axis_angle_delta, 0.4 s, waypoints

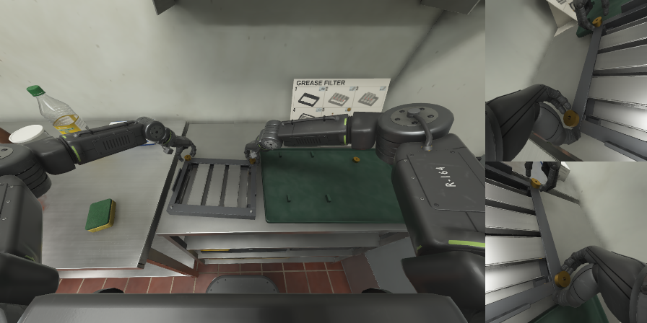R 564 -43 56, -10 -8 -99, 81 58 -13, 36, tips 12 14 105, 20 63 106, 5 63 106, -8 34 53, -18 33 47. L 584 238 57, -9 9 -99, -73 67 13, 36, tips 13 -15 104, 20 -63 105, 5 -63 105, -8 -34 53, -18 -33 47. Base. Head 0 50. Camera 131 1 576, 64 0 -77, 0 -100 0

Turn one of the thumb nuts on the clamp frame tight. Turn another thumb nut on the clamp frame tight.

right position: 0.3 0.1 -0.1; rotation: 0.02 0.00 1.00 55.3; gripper: 2.0; thumb: 0.0 0.9 0.0; index: 0.0 -0.7 0.0; middle: 0.0 -0.9 0.0; ring: 0.0 0.0 0.2; little: 0.1 0.0 0.3
left position: 0.1 -0.1 -0.2; rotation: -0.01 -0.02 1.00 55.2; gripper: 2.2; thumb: -0.1 -0.9 0.0; index: 0.0 0.5 0.0; middle: 0.0 0.7 0.0; ring: 0.0 0.0 0.1; little: 0.0 0.0 0.3
base: 0.0 0.0 0.0
